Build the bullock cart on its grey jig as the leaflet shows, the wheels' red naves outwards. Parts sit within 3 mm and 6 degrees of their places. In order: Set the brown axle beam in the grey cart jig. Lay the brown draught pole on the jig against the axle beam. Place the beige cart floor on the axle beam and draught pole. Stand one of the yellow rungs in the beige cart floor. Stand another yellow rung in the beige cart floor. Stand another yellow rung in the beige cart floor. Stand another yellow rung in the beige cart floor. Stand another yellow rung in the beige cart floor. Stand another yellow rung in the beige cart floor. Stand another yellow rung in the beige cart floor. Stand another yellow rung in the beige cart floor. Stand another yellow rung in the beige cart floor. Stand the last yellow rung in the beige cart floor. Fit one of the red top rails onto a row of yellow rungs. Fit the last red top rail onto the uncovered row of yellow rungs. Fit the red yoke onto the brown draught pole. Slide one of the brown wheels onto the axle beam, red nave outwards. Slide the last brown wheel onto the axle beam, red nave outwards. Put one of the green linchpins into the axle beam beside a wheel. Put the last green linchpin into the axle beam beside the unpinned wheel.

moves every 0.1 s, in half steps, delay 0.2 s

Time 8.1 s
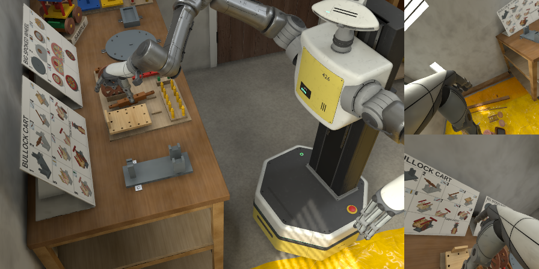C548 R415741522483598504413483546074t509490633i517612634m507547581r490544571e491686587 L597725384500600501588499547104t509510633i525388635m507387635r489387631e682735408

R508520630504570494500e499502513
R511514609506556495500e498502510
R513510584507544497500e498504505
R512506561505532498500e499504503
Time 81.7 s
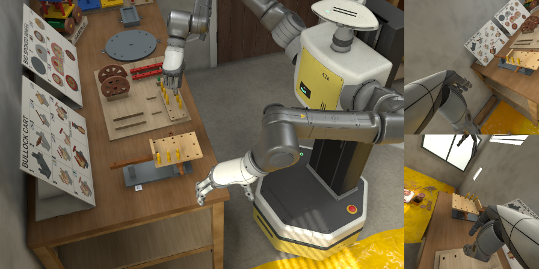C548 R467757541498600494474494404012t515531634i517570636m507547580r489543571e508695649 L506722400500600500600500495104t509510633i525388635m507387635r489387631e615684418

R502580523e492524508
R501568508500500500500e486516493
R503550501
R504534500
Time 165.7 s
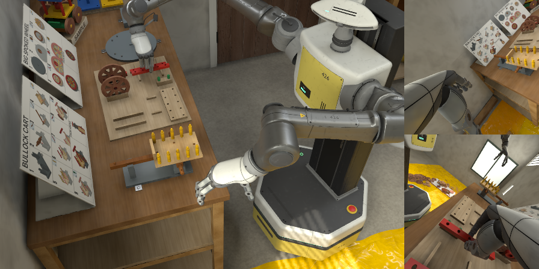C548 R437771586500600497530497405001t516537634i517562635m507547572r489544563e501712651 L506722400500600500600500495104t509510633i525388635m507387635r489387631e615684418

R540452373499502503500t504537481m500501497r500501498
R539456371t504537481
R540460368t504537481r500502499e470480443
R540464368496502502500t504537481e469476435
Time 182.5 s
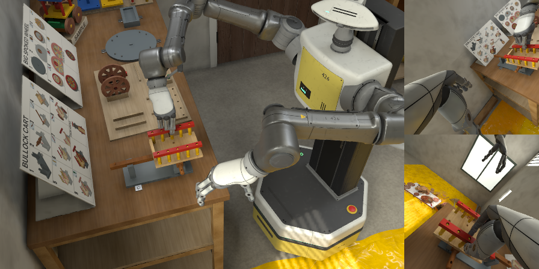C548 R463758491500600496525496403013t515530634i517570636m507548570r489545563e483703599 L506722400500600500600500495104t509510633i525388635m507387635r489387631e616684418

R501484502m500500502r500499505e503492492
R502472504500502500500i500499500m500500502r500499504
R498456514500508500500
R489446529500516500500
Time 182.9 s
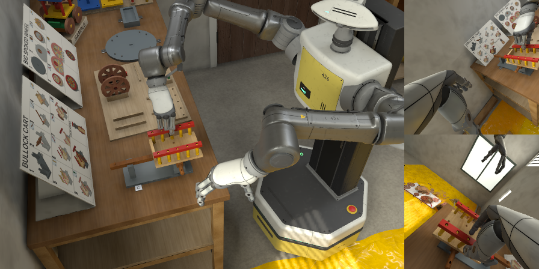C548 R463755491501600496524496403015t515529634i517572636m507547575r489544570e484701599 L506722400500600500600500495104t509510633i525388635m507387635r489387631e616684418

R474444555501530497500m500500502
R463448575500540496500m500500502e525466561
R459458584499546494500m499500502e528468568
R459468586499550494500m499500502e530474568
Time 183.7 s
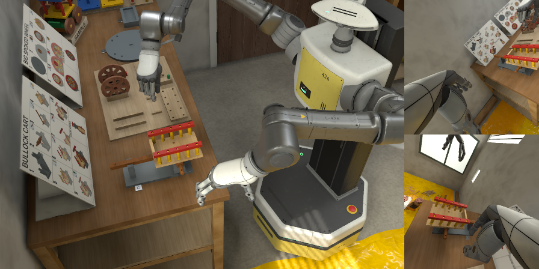C548 R449739518504600494466495406014t515529634i517572636m507547580r489544571e495690624 L506722400500600500600500495104t509510633i525388635m507387635r489387631e616684418

R467490574496556495500e526492543
R467494574497558497500
R466496572497558497500
R466498570497560497500
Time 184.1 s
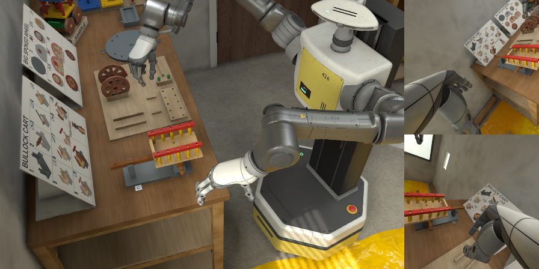C548 R441738534504599489431495428014t515529634i517572636m507547580r489544571e502688635 L506722400500600500600500495104t509510633i525388635m507387635r489387631e616683418

R467500569497560497500
R470502570497560497500
R470502570496558500500
R469504568496558500500e508502512
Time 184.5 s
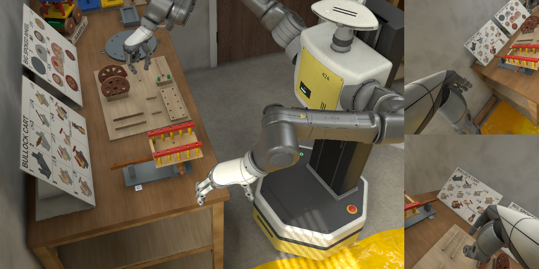C548 R434738549501599484407495465014t515529634i517572636m507547580r489544571e506690642 L506722400500600500600500495104t509510633i525388635m507387635r489387631e616684418

R469508568496560500500e505500506
R469510568496560500500e501502502
R469512568496558502500
R469514568496558502500
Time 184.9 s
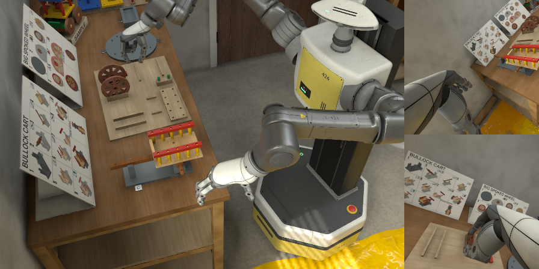C548 R426739564494598480400495508014t515529634i517572636m507547580r489544571e508691646 L506722400500600500600500495104t509510633i525388635m507387635r489387631e615684418

R469518568496558502500
R467520569497558503500
R467526569497558503500e486502484
R467532569497558503500e485502481
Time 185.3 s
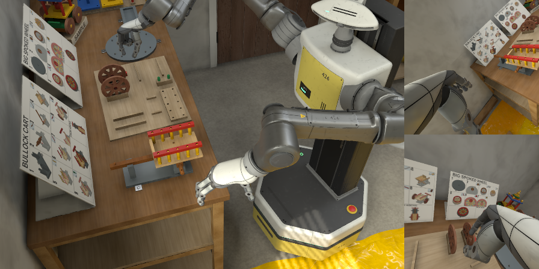C548 R419743578484597481412495548014t515529634i517572636m507547580r489544571e507693646 L506722400500600500600500495104t509510633i525388635m507387635r489387631e615684418

R467538569498556505500e479506478
R469548568498554505500e476510476
R470562566500550504500
R473574558500548504500
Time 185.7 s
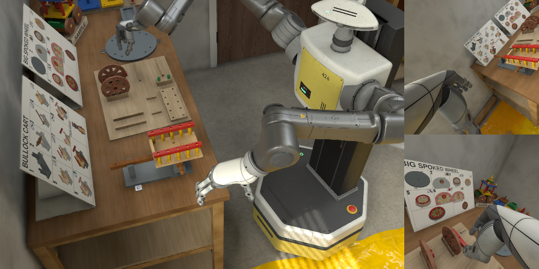C548 R411751593475596486439495579014t515529634i517572636m507547580r489544571e504694643 L506722400500600500600500495104t509510633i525388635m507387635r489387631e615684418

R479588542500542504500e461538471
R490596526499534503500e459546472
R497588512501518502500e469538479
R502566504501506502500e479526483
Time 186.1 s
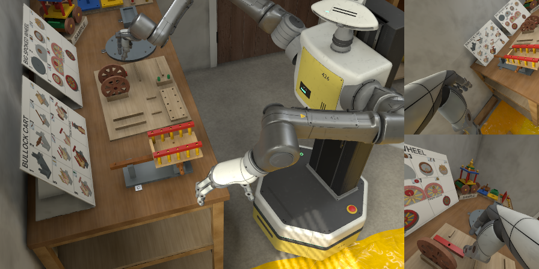C548 R406770603469595494466495594014t515529634i517572636m507547580r489544571e497701639 L506722400500600500600500495104t509510633i525388635m507387635r489387631e616684418

R503540501
R504522500
R504508498
R502502499
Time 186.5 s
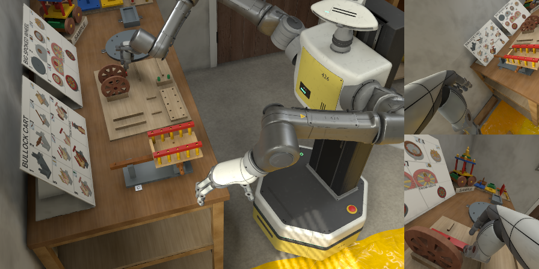C548 R406780604468595495469495595014t515529634i517572636m507547580r489544571e495705637 L506722400500600500600500495104t509510633i525388635m507387635r489387631e616684418

hold
hold
R496506495500498500500
R490516493499496503500
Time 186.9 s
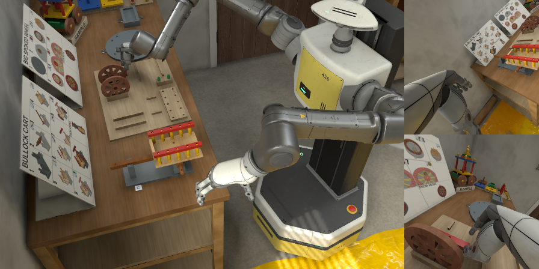C548 R406781604468595495468495595014t515529634i517572636m507547580r489544571e494705637 L506722400500600500600500495104t509510633i525388635m507387635r489387631e616684418

R492526497
R498528501
R503524501
R503516501
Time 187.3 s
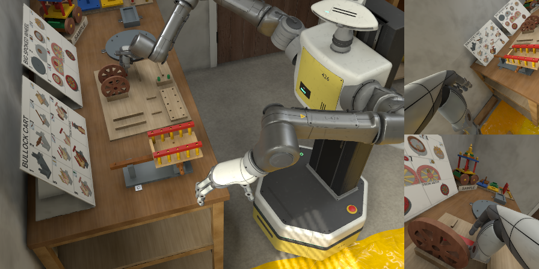C548 R404786603468594494467495594014t515529634i517572636m507547580r489544571e493708636 L506722400500600500600500495104t509510633i525388635m507387635r489387631e615684418

R502508499
hold
hold
R503498501t500500501
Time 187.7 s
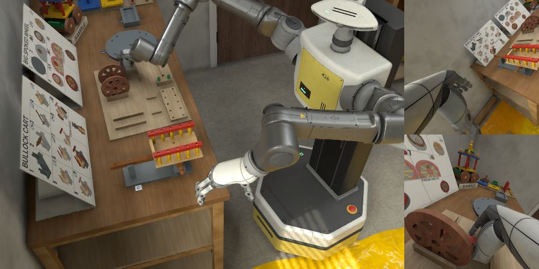C548 R404788603468594494467495594014t515529634i517572636m507547580r489544571e492709635 L506722400500600500600500495104t509510633i525388635m507387635r489387631e616684418

hold
hold
Rt501503500i500496500
Rt501506500i500495500
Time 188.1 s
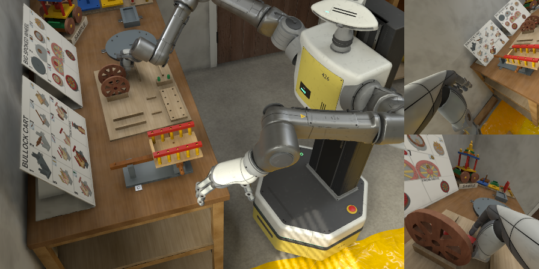C548 R404788603468594494467495594014t515530635i517572636m507547580r489544571e492709636 L506722400500600500600500495104t509510633i525388635m507387635r489387631e616684418

Ri500494500
Rt501505500i500494500
Rt501505500i500494500
Rt501505500
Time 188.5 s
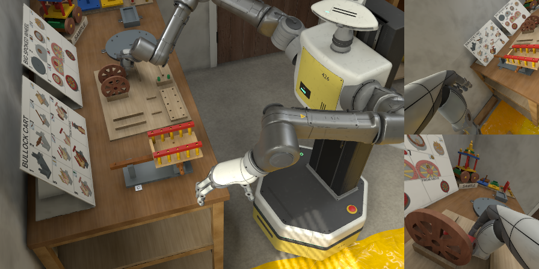C548 R404788603468594494467495594005t516535635i517566636m507547580r489544571e492709636 L506722400500600500600500495104t509510633i525388635m507387635r489387631e615684418

Rt501515495i502485495m500500499r500500499
Rt503529487i505472486m500500496r500500497
Rt504534483i507466482
Rt503527489i505474488m500500496r500500497
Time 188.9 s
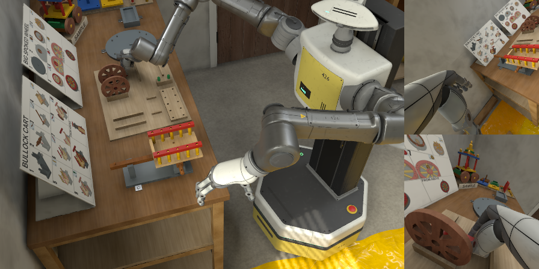C548 R404788603468594494467495594002t516537634i517563636m507547579r489544570e492709636 L506722400500600500600500495104t509510633i525388635m507387635r489387631e615684418

R502490499t502518494i502482493m500500497r500500497
R502480499t502518494i503483493m500500497r500500497
R503470501t502518493m500500497r500500497
R503462501t502518493m500500497r500501497
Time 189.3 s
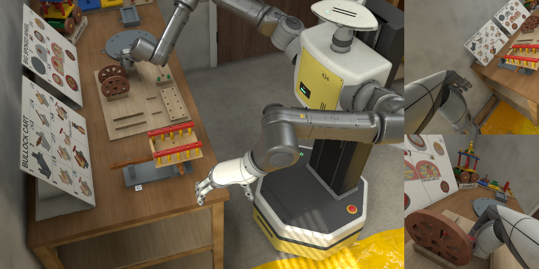C548 R404787603468594494467495594002t516537634i518563635m507547574r489544566e493708636 L506722400500600500600500495104t509510633i525388635m507387635r489387631e616684418

R503450501t502518494m500500497r500501497
R502438499t502518494m500500497r500501497
R502418499t502518494m500500497
R504398498500498500500t502519494m500501497r500501498
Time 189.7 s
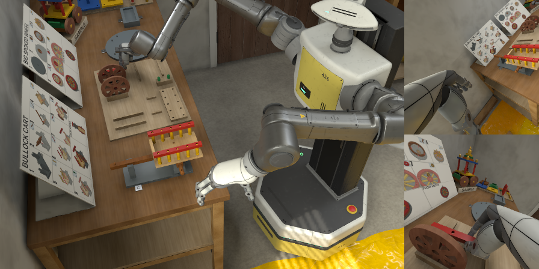C548 R404777603468594494467495594002t516537634i518563635m507547571r489545562e495705638 L506722400500600500600500495104t509510633i525388635m507387635r489387631e616684418

R504396485500494500500t502519494
R504408465500488500500t502523492i503479492m500501499r499501499e504468485
R505426437502480499500t503527489i504475489e499468472
R508444411502472499500t502519493i503482493r500501499e491476465
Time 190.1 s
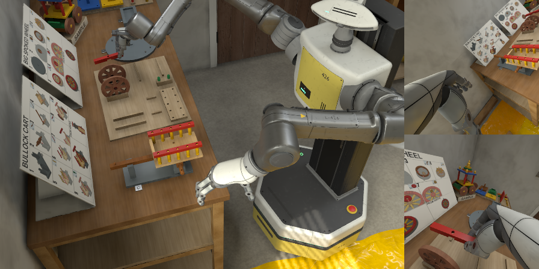C548 R404757599468594492463495593003t516537634i517563635m507548568r489546560e498699638 L506722400500600500600500495104t509510633i525388635m507387635r489387631e616684418

R510460395500468500500t502518494i503482493e487482462
R509472393500466500500t502517494e487486460
R509480393500462500500t502518494e484492459
R510488395500460500500t502522492i504478491r500500501e486494463
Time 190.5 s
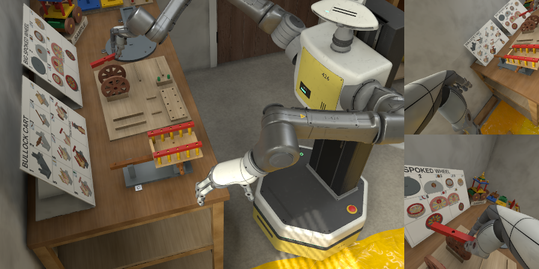C548 R406748579471595486443494582003t516537634i517563635m507549568r489547560e496695631 L506722400500600500600500495104t509510633i525388635m507387635r489387631e616684418

R508494396498458501500t503526490i505475489e486496463
R507498398498458501500t504530487i506471486
R508500400498458501500t504533485i507468484
R508502400498456501500t504536482i507465481
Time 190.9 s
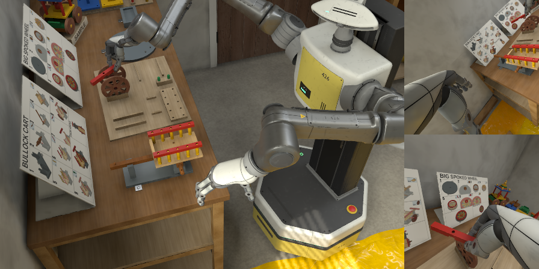C548 R407747556476595479422494562002t516537634i517563635m507549568r489547560e493693624 L506722400500600500600500495104t509510633i525388635m507387635r489387631e616684418

R508504400500456500500t505538481i508463479e483506457
R508506400500456500500t505537481e481506454
R507508398498456501500t505537481e481510452
R505512399498458501500t505537481e481516447
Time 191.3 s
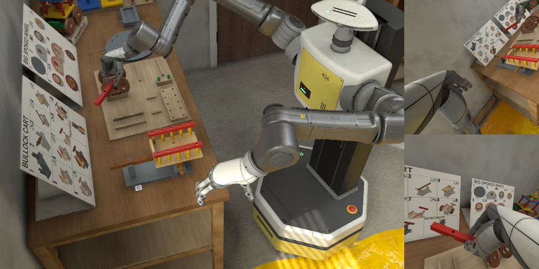C548 R409748534485595473406494534002t517538634i517563635m507549568r489547560e490694615 L506722400500600500600500495104t509510633i525388635m507387635r489387631e616684418

R507514398498460501500t505537481e481518443
R506516396498460501500t505537481e480522436
R507518394498460501500t505537481e480524430
R507520392498464501500t505537481e481530423
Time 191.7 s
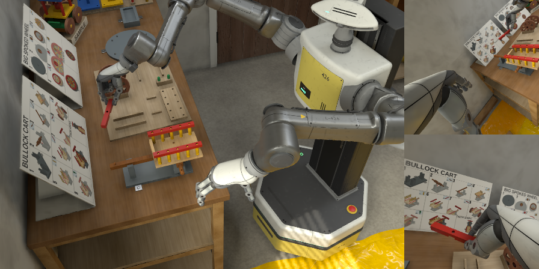C548 R410751512494595470400495504002t517538634i517563635m507549568r489547560e486697603 L506722400500600500600500495104t509510633i525388635m507387635r489387631e616684418

R507524392498468501500t505537481e485532417
R507530394498472501500t505537481e489538411
R508532409498478501500t505537481e493538420
R506532434498484501500t505537481e495536439
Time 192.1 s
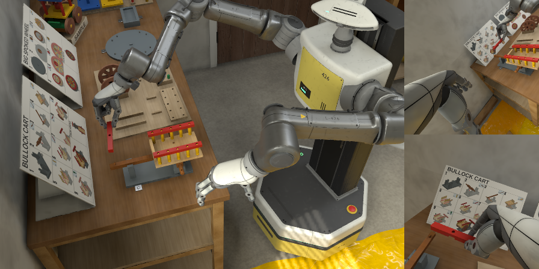C548 R412757488502595470402495480002t517538634i517563635m507549568r489547560e483703586 L506722400500600500600500495104t509510633i525388635m507387635r489387631e616684418

R503530462t505537481
R501528487496498502500t505537482
R500522500t504534484i507465482
R502516504t502526489i505472487m500501499r500500499
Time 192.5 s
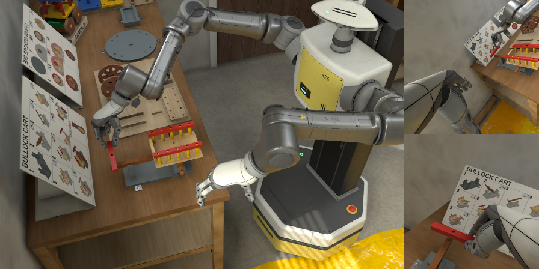C548 R413763478504595469404495473002t517538634i517563635m507549568r489547560e482708578 L506722399500600500600500495104t509510633i525388635m507387635r489387631e616684418

R502510504t501519493i503480492m500501498r500501498
Rt501516494i503482493m500500499r500500499
Rt501517494
Rt501518494
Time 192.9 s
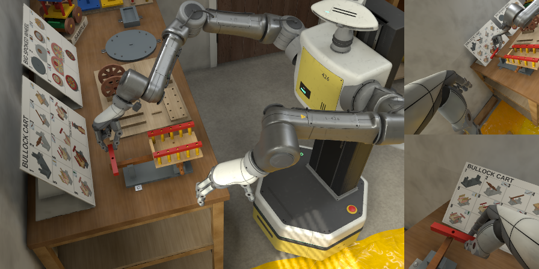C548 R413766478503595469404494473003t516537634i517563635m507549566r489547559e482709579 L506722399500600500600500495104t509510633i525388635m507387635r489387631e616684418

Rt502518494m500500501r500500501
Rt501518494
Rt501518494
R502498505t502518494
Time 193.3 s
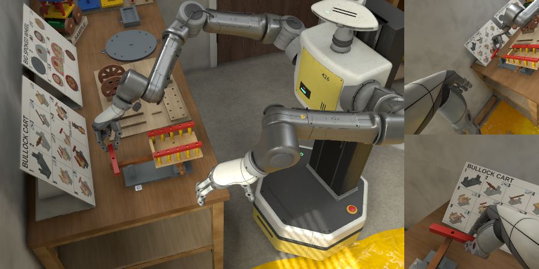C548 R413766478503595469404494473003t516537634i518563635m507549567r489547560e482709579 L506722399500600500600500495104t509510633i525388635m507387635r489387631e616684418

Rt502518494
Rt502518494
Rt502518494
Rt502518494
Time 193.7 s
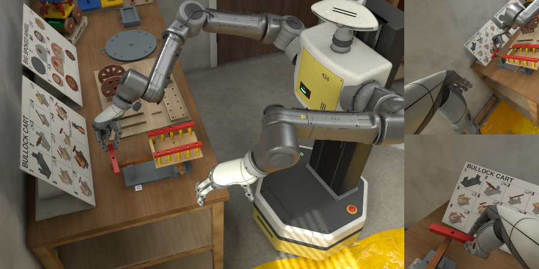C548 R413766479503595469404494473003t516537634i518563635m507549567r489547560e482709579 L506722400500600500600500495104t509510633i525388635m507387635r489387631e616684418

Rt502518494
R503500501497504497500t502518494
R505502498492506492500t502518494
R505504498492506492500
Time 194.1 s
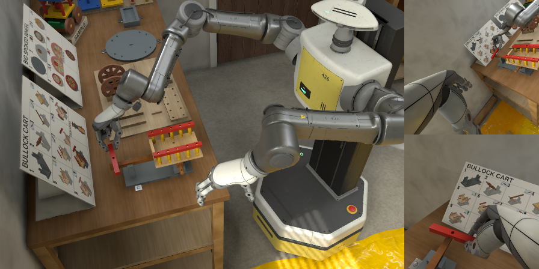C548 R413766478504595468404495474003t516537634i518563635m507549567r489547560e482709579 L506722399500600500600500495104t509510633i525388635m507387635r489387631e616684418

R504504498493506494500
hold
R503500501497502499500
hold
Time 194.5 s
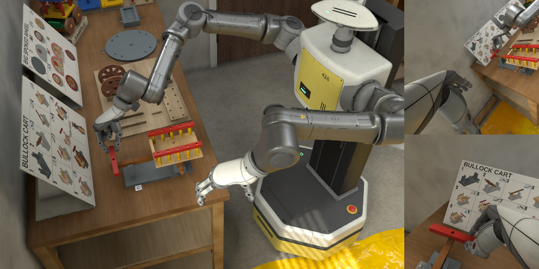C548 R413767477506593463403498478003t516537634i518563635m507549567r489547560e481711579 L506722400500600500600500495104t509510633i525388635m507387635r489387631e616684418

hold
hold
R503500503
R503504503
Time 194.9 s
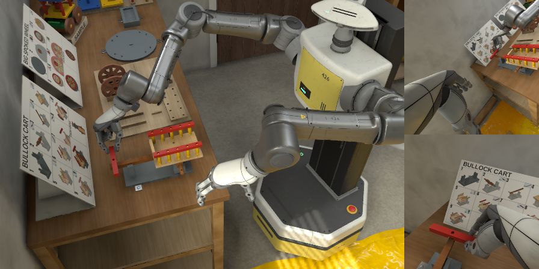C548 R413767477506593463402498478003t516537634i518563635m507549567r489547560e481711579 L506722400500600500600500495104t509510633i525388635m507387635r489387631e616684418

R503506503
R503508503
R501508502
R501508502
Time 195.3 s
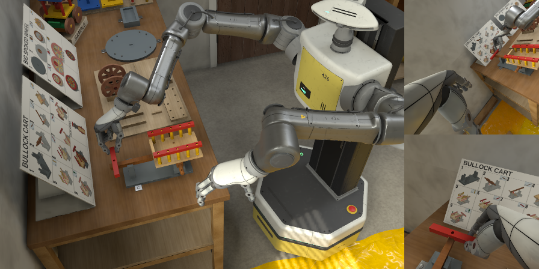C548 R414769477506593463402498478003t516537634i518563635m507549567r489547560e481711580 L506722399500600500600500495104t509510633i525388635m507387635r489387631e616684418

R501508502
R503508503
hold
R502500504
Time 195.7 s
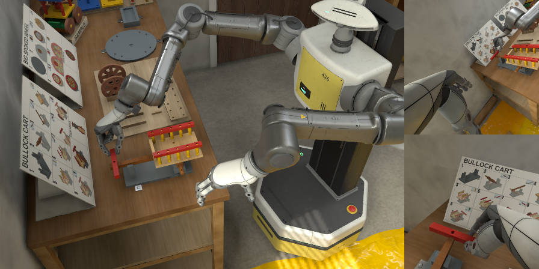C548 R414771477506593463402498478003t516537634i518563635m507549567r489547560e481713580 L506722399500600500600500495104t509510633i525388635m507387635r489387631e616684418

hold
hold
Rt502514496i501486495
Rt501505499i500495499
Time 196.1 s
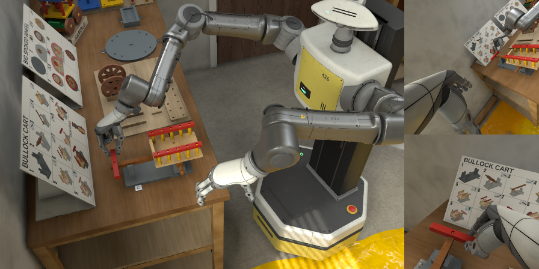C548 R414771477506593463402498478003t516537634i518563635m507549567r489547560e481713580 L506722400500600500600500495104t509510633i525388635m507387635r489387631e616684418

Rt500499500i500501500
hold
Ri501501500
Rt500500499
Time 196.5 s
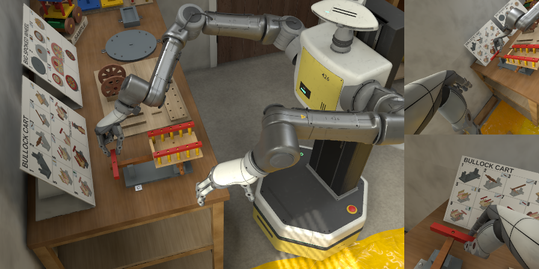C548 R414771477506593463402498478006t516535634i517565636m507549568r489547560e481713580 L506722400500600500600500495104t509510633i525388635m507387635r489387631e616684418

Rt500497500i500503500
Rt499495500i499505500m500499503r500498503
Rm500499504r500497507
Rt500498500i499503500m500498508r500497507
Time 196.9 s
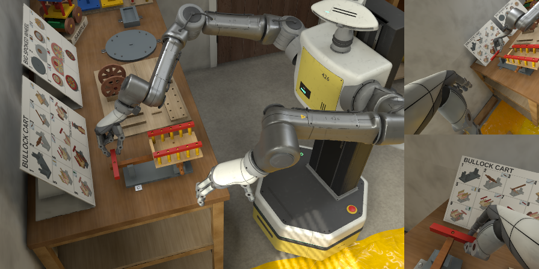C548 R414771477506593463402498478010t516533634i518568636m507549568r489547561e481713580 L506722400500600500600500495104t509510633i525388635m507387635r489387631e616684418

Rm500499504r500499506
R501486502m500500503r500500505e504492489
R502472504m500500502
R501454517503494501500r500500502
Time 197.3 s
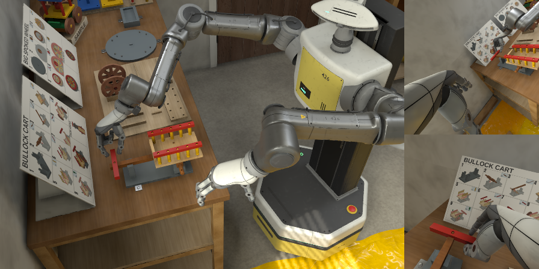C548 R414770477506593463402498478012t515531634i517571636m507547574r489544569e481712579 L506722400500600500600500495104t509510633i525388635m507387635r489387631e616684418

R498444536505486502500m500500502
R493438562511474504500m500500502
R490442581513466505500m500500502
R488450591516460506500m500500502
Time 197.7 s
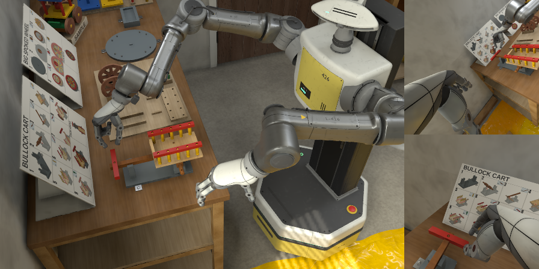C548 R413760484508594467405497468012t515531634i517571636m507547577r489544571e482707585 L506722399500600500600500495104t509510633i525388635m507387635r489387631e616684418

R489458593517456508500m500500502
R490464590516452511500m499500502e502498543
R493468587515450513500
R493470587515450515500
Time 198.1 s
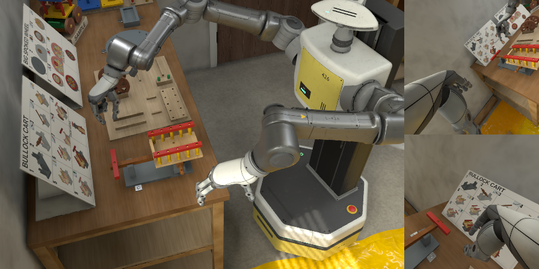C548 R410751503510598481420497440012t515531634i517571636m507547579r489544571e483705598 L506722400500600500600500495104t509510633i525388635m507387635r489387631e616684418

R493476587515450515500
R493480587514450516500
R494482586510448517500
R493486588508448518500
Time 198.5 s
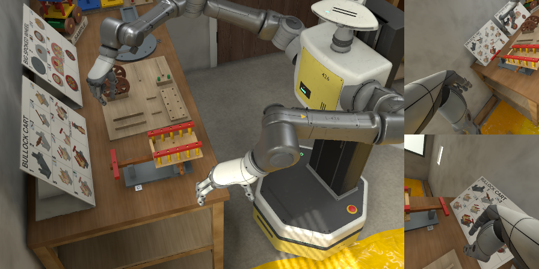C548 R408746522502600494447496415012t515531634i517571636m506547580r489544571e483706607 L506722400500600500600500495104t509510633i525388635m507387635r489387631e616684418

R493490588508450518500e503512527
R493496593506450519500e503512527
R493500593504450518500e503520527
R493510597501452517500e501524528
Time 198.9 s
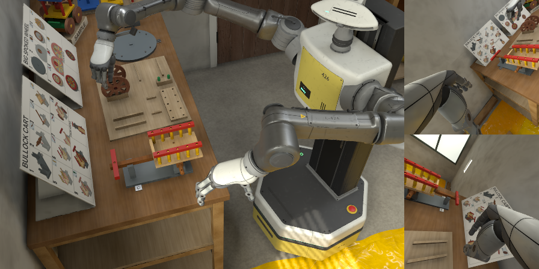C548 R406744540489599497482495402012t515531634i517571636m506547580r489544571e484709616 L506722400500600500600500495104t509510633i525388635m507387635r489387631e616684418

R492520600499454518500
R492540595498458516500
R494556584499464513500
R497564556500474509500
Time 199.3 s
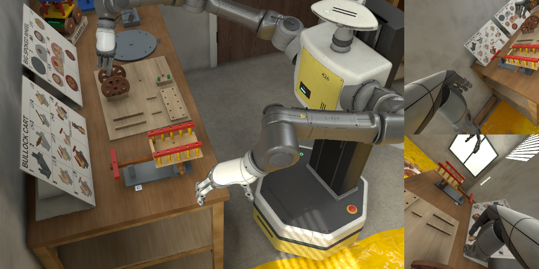C548 R403748560477597491516494401012t515531634i517571636m506547580r489544571e485714624 L506722400500600500600500495104t509510633i525388635m507387635r489387631e616684418

R500560529498482505500
R502548510
R503534503e496510495
R504522500e495504494
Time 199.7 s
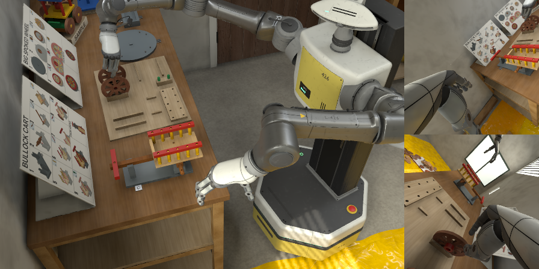C548 R402760568474596486530494405012t515531634i517571636m506547580r489544571e485721628 L506722400500600500600500495104t509510633i525388635m507387635r489387631e616684418

R504514500
R504508498
hold
hold
